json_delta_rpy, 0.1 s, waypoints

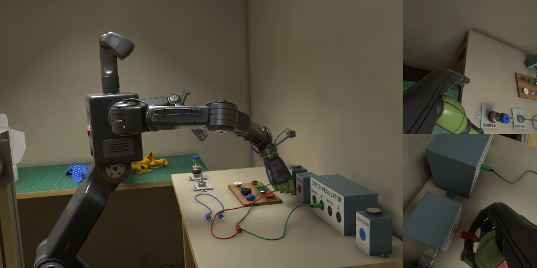R 587 -296 35, 41 16 -90, -19 -95 -26, 2, tips 18 34 106, 19 57 108, 6 45 63, -10 44 55, -22 42 50. L 443 367 193, -24 -83 -51, -88 -3 47, 96, tips 15 12 123, 21 -106 124, 4 -106 125, -13 -107 122, -28 -104 102. Base. Camera -142 -1599 471, 30 94 -14, 95 -31 -5

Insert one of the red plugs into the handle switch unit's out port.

{"right": {"position": {"x": 9.1, "y": -1.6, "z": 0.8}, "rotation": {"roll": -0.4, "pitch": 0.1, "yaw": -0.4}, "grip": 0.00, "thumb": {"thumb_x": 2.9, "thumb_y": 22.2, "thumb_z": -14.1}, "index": {"index_x": 5.2, "index_y": -21.0, "index_z": -16.1}, "middle": {"middle_x": 0.0, "middle_y": 0.0, "middle_z": 0.1}, "ring": {"ring_x": 0.0, "ring_y": -1.0, "ring_z": 0.0}, "little": {"little_x": 0.2, "little_y": 0.6, "little_z": -0.5}}, "left": {"position": {"x": 1.0, "y": 0.0, "z": -0.4}}, "base": {"forward": 0.2, "left": 0.0, "turn_left": 0.0}}
